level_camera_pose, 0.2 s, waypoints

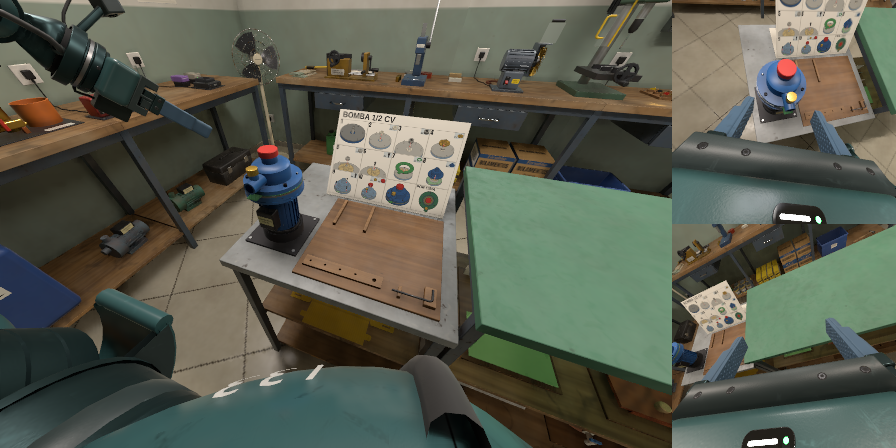R 535 14 -84, 26 50 82, 92 14 -38, 110. L -257 136 414, 48 72 51, 74 -1 -68, 80. Base. Head 20 42. Camera 497, 0 67 74, 100 0 0
R634504229526550582592514462110 L436534354548572551574499432080 B500500500 E500500

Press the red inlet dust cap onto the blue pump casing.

L435534353548572550573499432080 E499500
